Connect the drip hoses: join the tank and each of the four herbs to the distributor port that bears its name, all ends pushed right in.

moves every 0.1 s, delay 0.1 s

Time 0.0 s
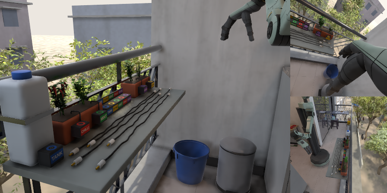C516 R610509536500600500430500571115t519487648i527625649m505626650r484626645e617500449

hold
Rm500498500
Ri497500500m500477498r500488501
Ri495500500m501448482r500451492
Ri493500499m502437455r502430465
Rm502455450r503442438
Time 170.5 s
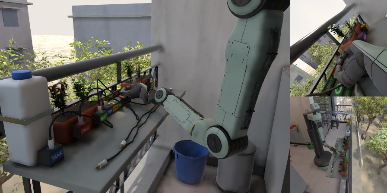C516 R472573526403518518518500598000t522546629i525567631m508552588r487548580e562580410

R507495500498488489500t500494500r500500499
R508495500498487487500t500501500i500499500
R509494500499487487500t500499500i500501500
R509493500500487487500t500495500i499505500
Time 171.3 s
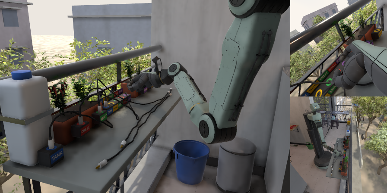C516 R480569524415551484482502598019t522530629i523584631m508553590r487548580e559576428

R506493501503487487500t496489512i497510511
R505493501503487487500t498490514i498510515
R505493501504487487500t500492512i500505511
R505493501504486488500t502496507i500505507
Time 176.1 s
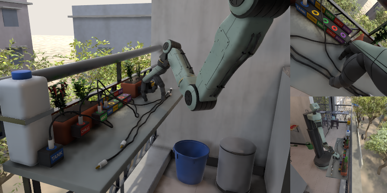C516 R512584535517598493408518536049t520510649i519603650m508553590r487548580e552560459

R499498500
R497492499500497501500
R494486497500494501500
R487486493501492502500
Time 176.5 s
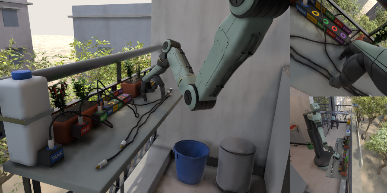C516 R512583535517598494408518534049t520510649i519603650m508553590r487548580e552560459

R481490489501490503500
R477496486500490503500
R476500486500490503500
R477506487500490503500
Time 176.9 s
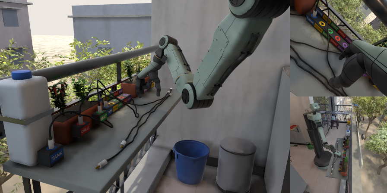C516 R504578531514599497403515521049t520510649i519603650m508553590r487548580e549559460

R480512489500490503500
R487515494500493502500
R495514498500496501500
R504508502500501499500
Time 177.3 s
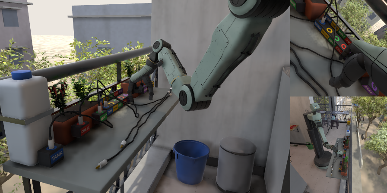C516 R496583526511599499401511507049t520510649i519603650m508553590r487548580e547560457

R512502505500506497500
R517498506500508496500
R519498506499508495500
R519498505499508495500
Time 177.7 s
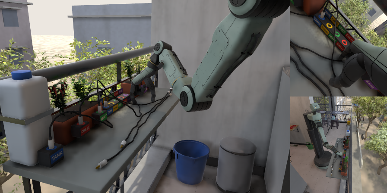C516 R500584528515599498402515513049t520510649i519603650m508553590r487548580e548560457

R520498504499507496500
R522499501
R523500499500501499500
R523500497i500499499
